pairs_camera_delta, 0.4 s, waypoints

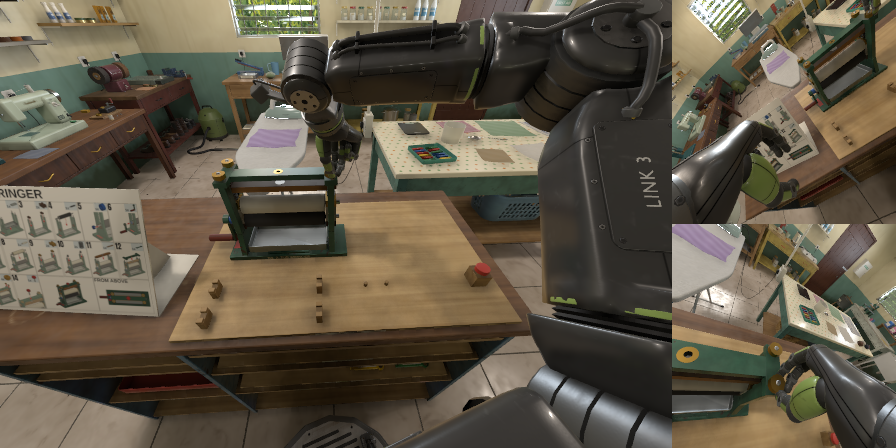R -6 -115 501, 0 74 67, 40 -61 68, 8, tips 13 39 122, 24 70 126, 5 53 121, -10 43 56, -22 42 51. L -418 56 218, 0 74 67, 6 67 -74, 40, tips 14 -20 124, 24 -74 126, 7 -75 125, -10 -40 66, -22 -40 59. Base. Head -18 42. Camera 527, 0 -74 -67

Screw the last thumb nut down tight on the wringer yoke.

R: position x=-6 y=+1 z=-1 rotation rx=-0.4 ry=+14.0 rz=+12.6 grip=-8 thumb thumb_x=+10 thumb_y=+11 thumb_z=-4 index index_x=-2 index_y=-18 index_z=-5 middle middle_x=+1 middle_y=+3 middle_z=+3 ring ring_x=-1 ring_y=+0 ring_z=+0 little little_x=+0 little_y=+0 little_z=+0 | L: position x=-1 y=+2 z=+0 rotation rx=+0.0 ry=+0.1 rz=+0.1 grip=+1 thumb thumb_x=+0 thumb_y=+0 thumb_z=+0 index index_x=+0 index_y=+0 index_z=+0 middle middle_x=+0 middle_y=+0 middle_z=+0 ring ring_x=+0 ring_y=+0 ring_z=+0 little little_x=+0 little_y=+0 little_z=-1 | base forward=+0 left=+0 turn_left=+0.0 | head pan=-0.8 tilt=+0.0
